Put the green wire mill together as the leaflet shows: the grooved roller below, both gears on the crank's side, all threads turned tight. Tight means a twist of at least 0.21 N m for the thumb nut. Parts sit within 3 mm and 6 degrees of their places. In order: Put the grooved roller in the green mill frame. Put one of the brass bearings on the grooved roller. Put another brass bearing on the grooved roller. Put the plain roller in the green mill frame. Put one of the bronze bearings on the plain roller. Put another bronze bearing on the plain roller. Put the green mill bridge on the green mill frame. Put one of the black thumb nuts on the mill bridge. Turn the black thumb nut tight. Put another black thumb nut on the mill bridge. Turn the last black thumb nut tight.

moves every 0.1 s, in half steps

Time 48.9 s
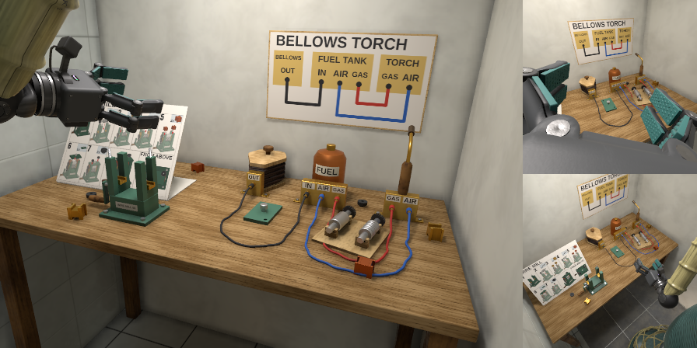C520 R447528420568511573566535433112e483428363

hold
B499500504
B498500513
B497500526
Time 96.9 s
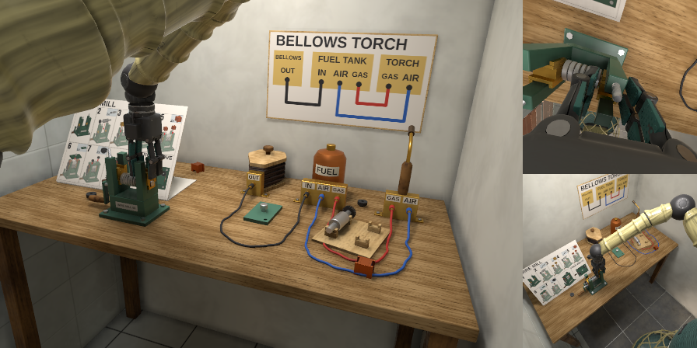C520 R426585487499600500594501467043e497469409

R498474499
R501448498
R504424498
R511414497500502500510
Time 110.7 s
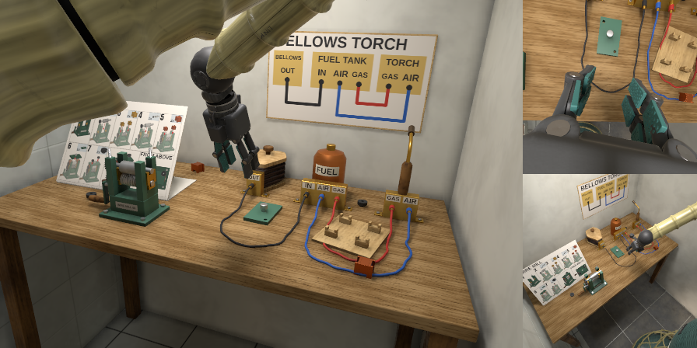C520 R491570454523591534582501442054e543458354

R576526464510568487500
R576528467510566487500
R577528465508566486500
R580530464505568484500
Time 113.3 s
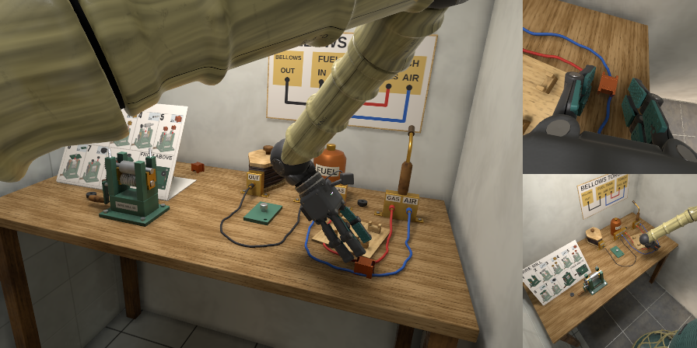C520 R553605427561573470456500410054e548479364

R517534492
R509518494500500500500
R501504498
hold
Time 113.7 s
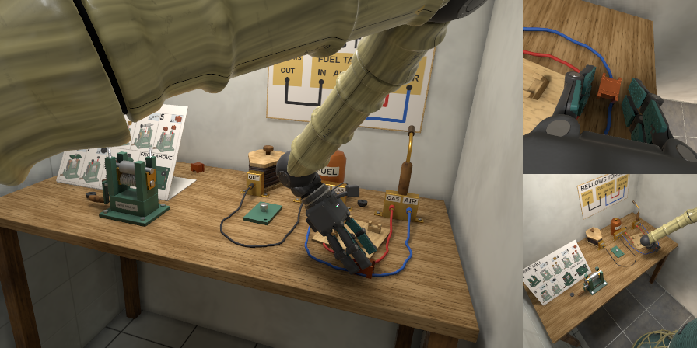C520 R555610426561573470456500410054e548482364

R497498501500500500468
R500498500
hold
hold
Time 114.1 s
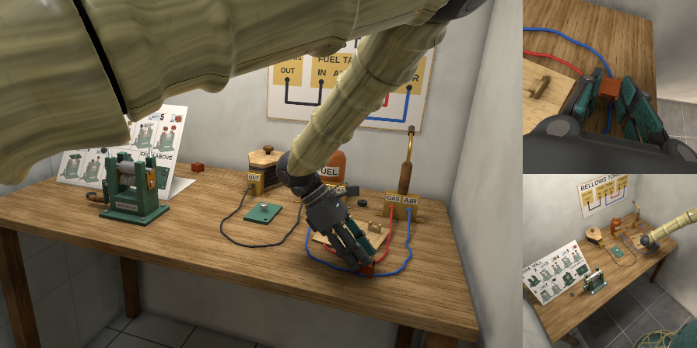C520 R555610426561573470456500410031e548482364

hold
hold
R491470504500496500500
R479440508500492500500
R448422520500484500500e491456488
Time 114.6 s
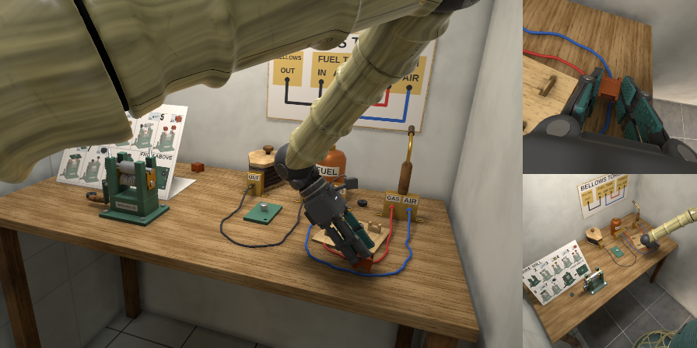C520 R554604427562573472459500409031e548478362

R419418533500476500500
R403422544498468499500
R397430547498464499500
R392438547500462500500
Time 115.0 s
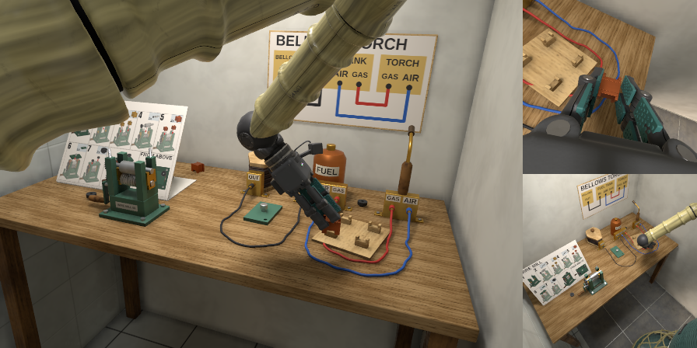C520 R534588436567573487481500402031e542466365

R389442547500458500500
R388446546500454500500
R387448548500452500500
R387450548499450502500
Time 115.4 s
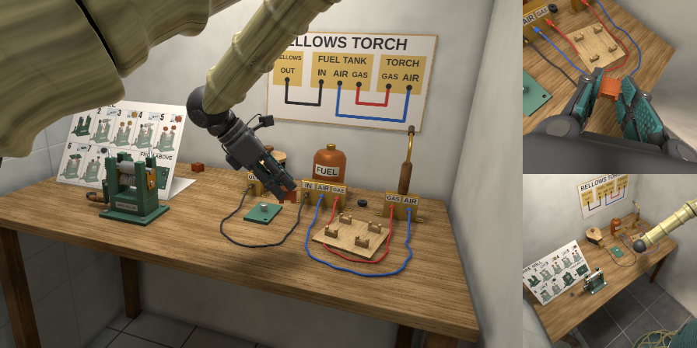C520 R510576446568573510515500401031e532456371

R386452550499448502500
R386456550502448501500
R384458552502448501500
R383460553500448500500
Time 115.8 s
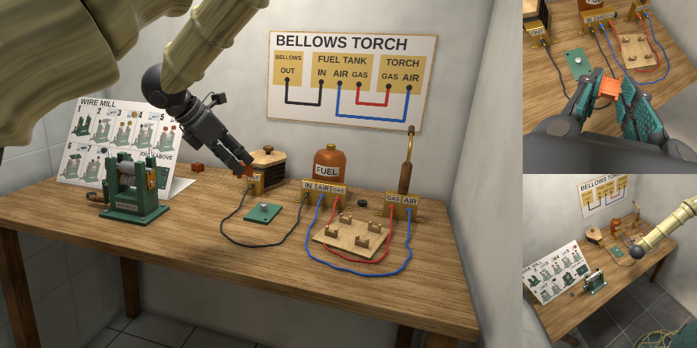C520 R485566456559573535551500414031e523449376

R383462553500450500500
R382464555501452503500
R382468555501454503500
R382472555502456501500
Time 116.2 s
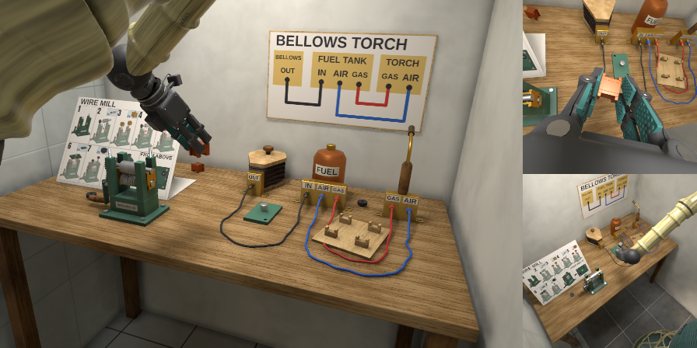C520 R459558468542574553578500438031e513444381

R381478557502460501500
R380486558500464500500
R384498556500468500500
R408522544501478503500
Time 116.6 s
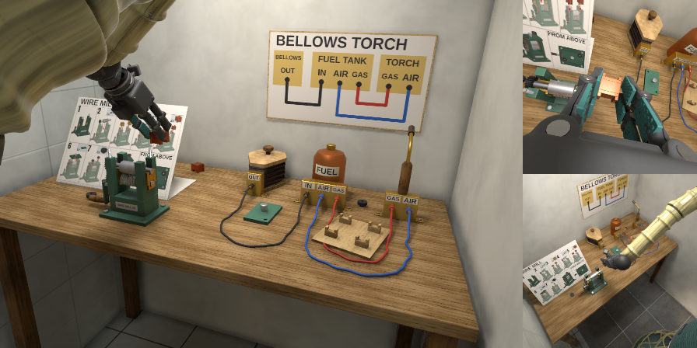C520 R433556480527574562592499461031e501444391

R435542531501488503500
R468552518
R491550506
R500530500
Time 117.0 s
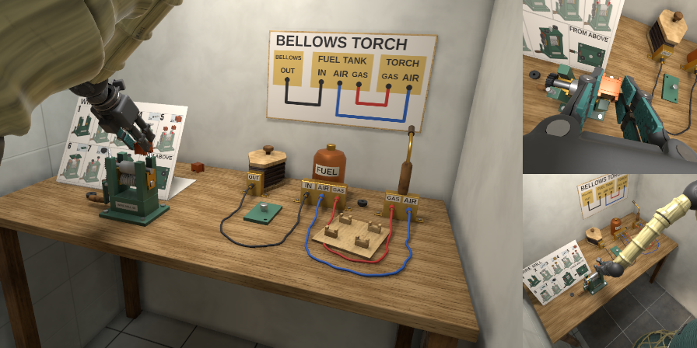C520 R424566484523574563594500466031e495451400

hold
hold
hold
hold
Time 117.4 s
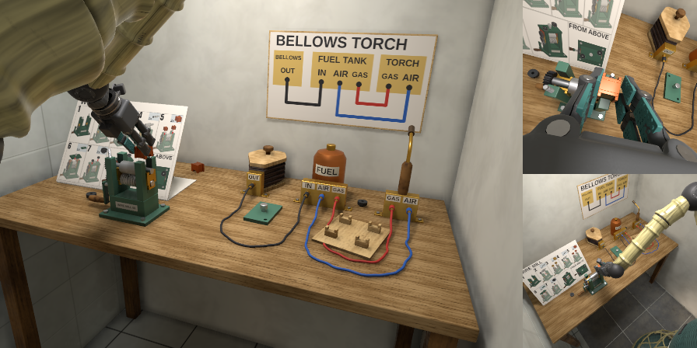C520 R424567484523574564594500466031e495452401

hold
R502500501
hold
hold
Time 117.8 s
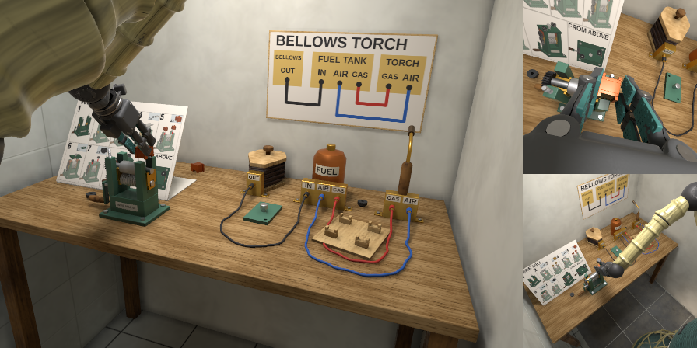C520 R425567484523574564594500466031e495452401

R501498498
hold
hold
R498500499503500499500
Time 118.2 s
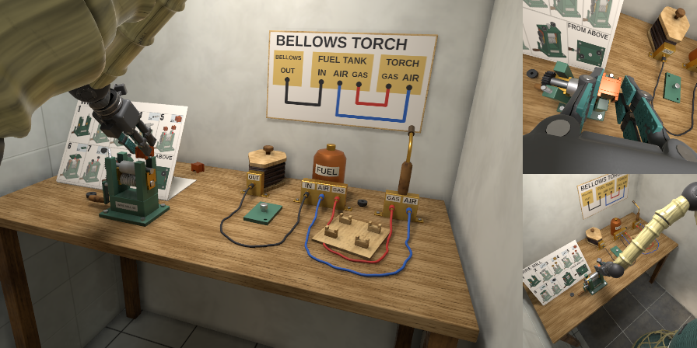C520 R425567484523574564594500466031e495452401

R498504499
R501508498
R500510500
R500510500
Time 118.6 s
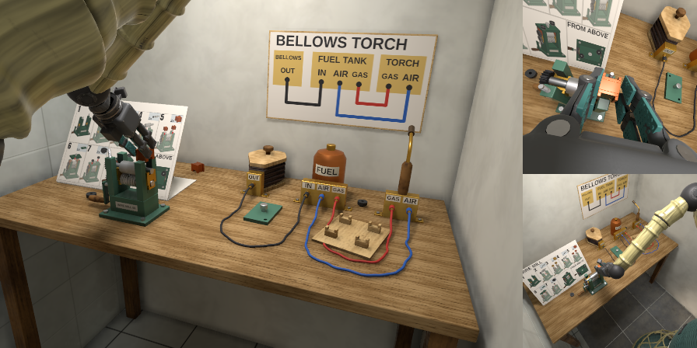C520 R425569484523573564594500466031e495453401

R498510499501500498500
R498510499
R500510500
R500508500
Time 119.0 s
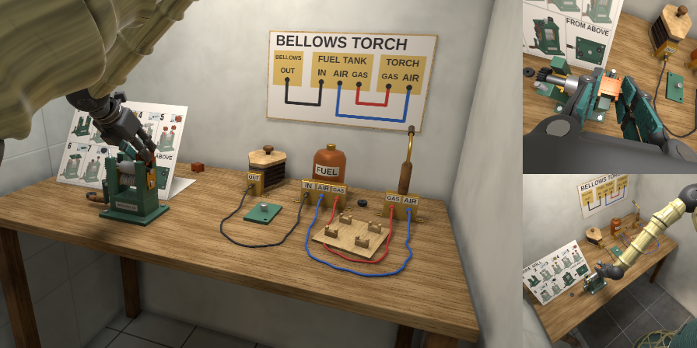C520 R425572484523573564594500466031e495454403

R500508500
R500508500
R500508500
R500510500
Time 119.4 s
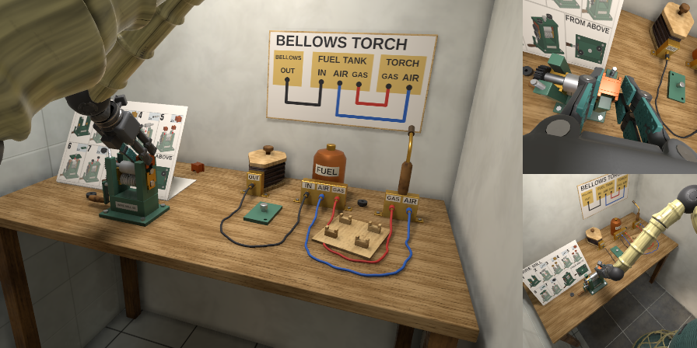C520 R425574484523573565594500466031e495456403

R500510500
R500510500
R500508500
R500508500
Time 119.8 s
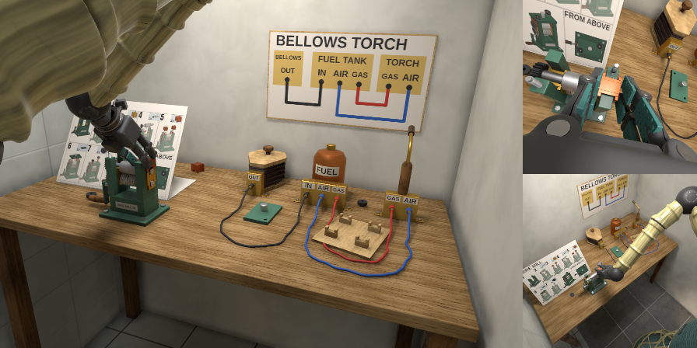C520 R425576484523573565594500466031e495457404

R500510500
R500508500
R500498500
hold
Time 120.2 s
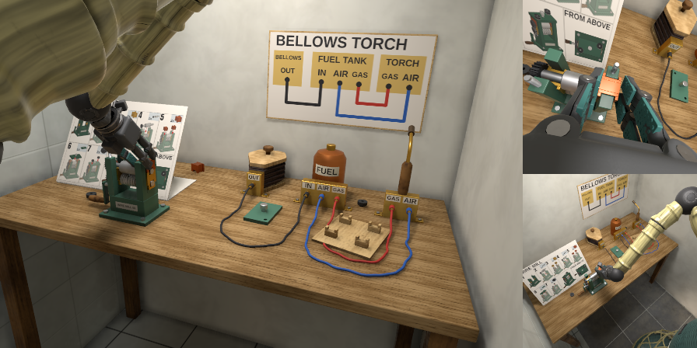C520 R425576484523573565594500466031e494458405

hold
hold
hold
hold
R500500500500500500512
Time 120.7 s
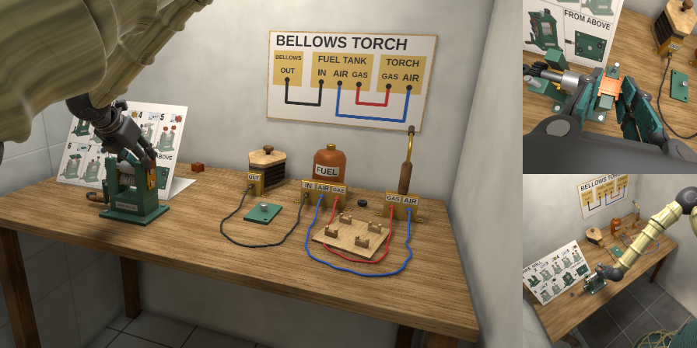C520 R425576484523573564594500466031e494458405

hold
hold
R498500499
R498492496
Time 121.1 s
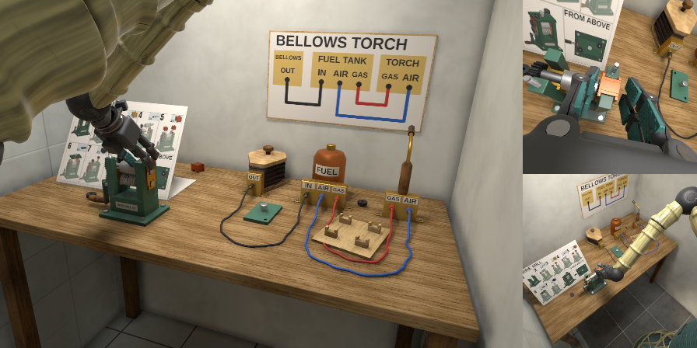C520 R425576484523573564594500466043e495458405

R496470491
R497446493
R499428513497500501500
R503418542493500503500
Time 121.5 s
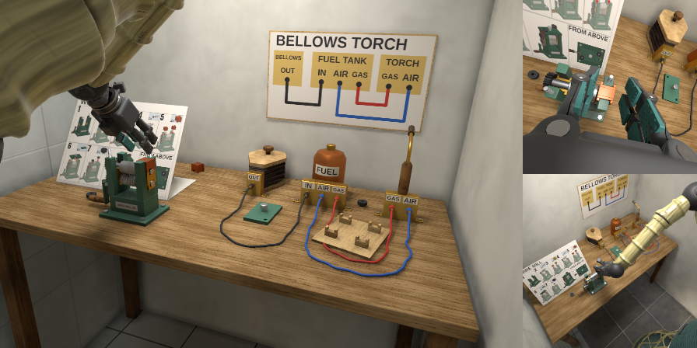C520 R425564485523574564594500466043e495451400

R508418568491500504500
R511422582489500503503
R513426590488500504500
R513428594487500506500
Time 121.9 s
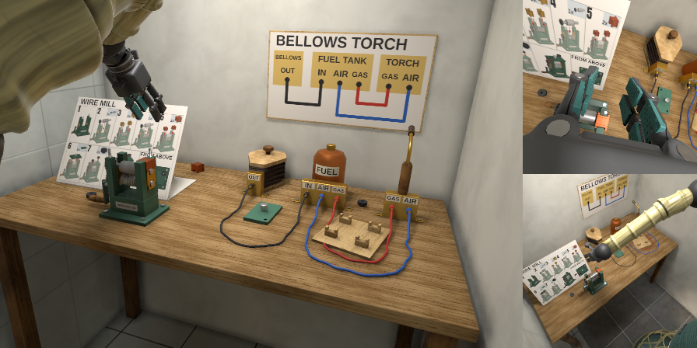C520 R427547504520580557594500466046e494446397

R516434596488500504500
R517438599488498504504
R518442602488498504500
R518450602491500504500
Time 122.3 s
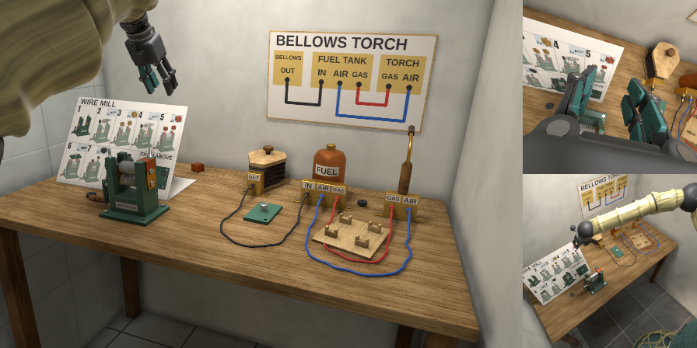C520 R431533526517586548594500467050e491451403

R519458603493500503500
R519470596495500501504
R516492573497500501500
R511506547500500500500
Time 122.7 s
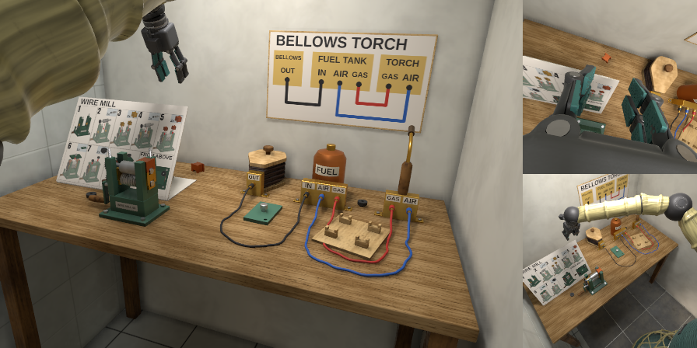C520 R434529544515589544594500467054e482461412

R506506520
hold
R500498500
hold
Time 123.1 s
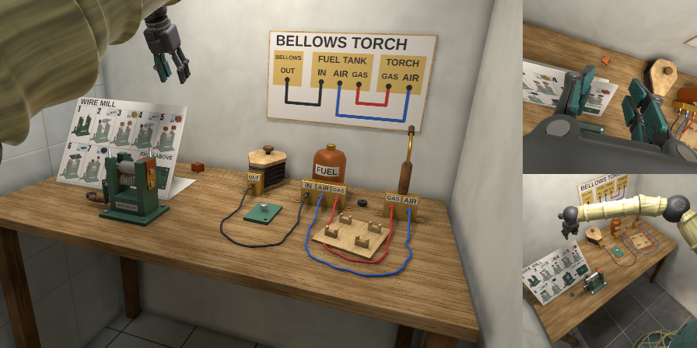C520 R435529546515588544594500467054e481463414

B502500500
B510500500
B524500500
B536500500
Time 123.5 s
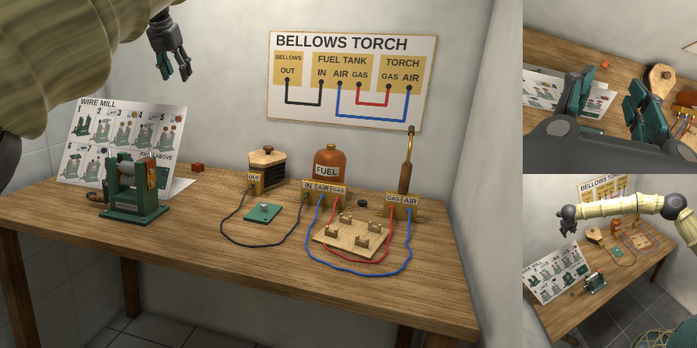C520 R436528552515588545594500467054e482463419

R502510508 B541500500
B541500501
B535500501
B523500500
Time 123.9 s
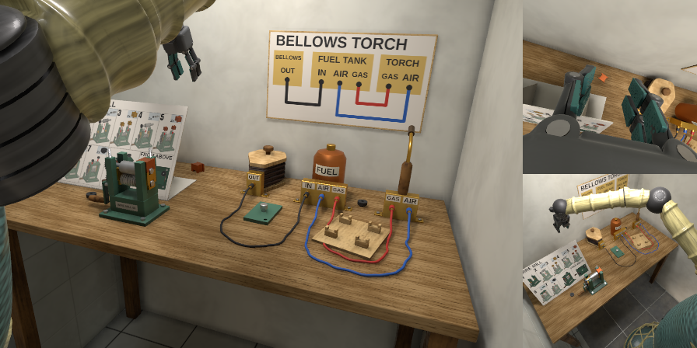C520 R440530569515588544594500467054e486463435

hold
hold
hold
hold
